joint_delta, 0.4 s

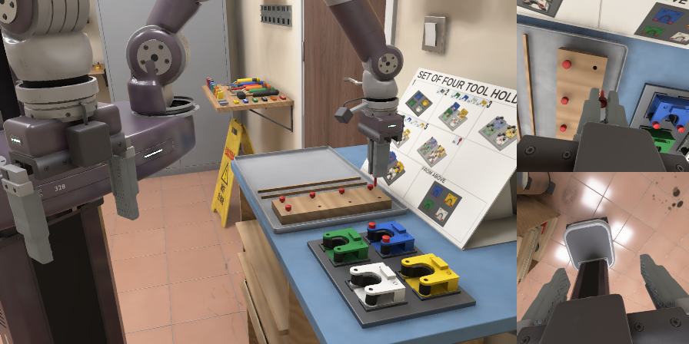R joints -7 -5 23 127 0 35 7, 311 -158 230, 0 0 -100, 0 -100 0, 94. L joints 39 32 31 84 0 32 11, 391 456 101, 1 1 -100, 76 -65 0, 11. Torso joints 784. Base. Camera 706 -377 444, -56 74 -37, 81 59 -4

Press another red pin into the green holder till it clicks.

R500500500500501500499500 L386396548623507441608489 B500500500
